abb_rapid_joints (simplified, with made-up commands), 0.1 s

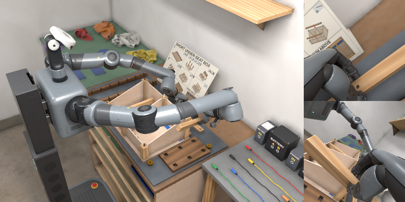R joints 92 85 -92 57 162 -104 -94, 521 -427 278, -5 31 -95, -5 95 31, 13, tips 17 32 123, 25 61 124, 6 62 124, -14 43 56. L joints 94 7 -113 34 -82 46 -125, 693 -88 25, -7 0 -100, -100 -3 7, 27, tips 18 -11 124, 24 -55 124, 6 -55 124, -12 -33 68. Torso joints 649. Base. Camera -204 -1165 1196, 42 66 -62, 84 -54 1
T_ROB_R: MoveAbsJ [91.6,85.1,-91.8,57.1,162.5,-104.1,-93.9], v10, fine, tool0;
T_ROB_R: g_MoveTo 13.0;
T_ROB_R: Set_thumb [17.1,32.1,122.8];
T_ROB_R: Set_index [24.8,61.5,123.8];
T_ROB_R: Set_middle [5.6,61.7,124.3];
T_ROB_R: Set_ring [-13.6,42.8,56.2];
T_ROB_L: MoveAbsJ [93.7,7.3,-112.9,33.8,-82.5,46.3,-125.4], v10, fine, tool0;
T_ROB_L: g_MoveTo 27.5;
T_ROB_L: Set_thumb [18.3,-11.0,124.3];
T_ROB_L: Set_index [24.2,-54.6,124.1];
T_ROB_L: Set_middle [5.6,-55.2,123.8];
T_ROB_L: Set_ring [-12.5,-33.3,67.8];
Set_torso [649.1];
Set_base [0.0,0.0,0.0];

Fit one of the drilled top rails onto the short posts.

T_ROB_R: MoveAbsJ [91.5,84.9,-91.8,56.8,162.5,-104.3,-93.9], v20, fine, tool0;
T_ROB_R: g_MoveTo 0.0;
T_ROB_R: Set_thumb [19.7,61.0,110.3];
T_ROB_R: Set_index [23.8,49.1,119.5];
T_ROB_R: Set_middle [5.6,45.2,116.1];
T_ROB_R: Set_ring [-13.3,42.0,56.5];
T_ROB_L: MoveAbsJ [93.6,7.1,-112.8,33.3,-82.3,46.6,-125.7], v20, fine, tool0;
T_ROB_L: g_MoveTo 12.5;
T_ROB_L: Set_thumb [18.5,-25.0,123.2];
T_ROB_L: Set_index [24.2,-51.8,123.2];
T_ROB_L: Set_middle [5.6,-52.3,122.3];
T_ROB_L: Set_ring [-12.8,-33.3,67.9];
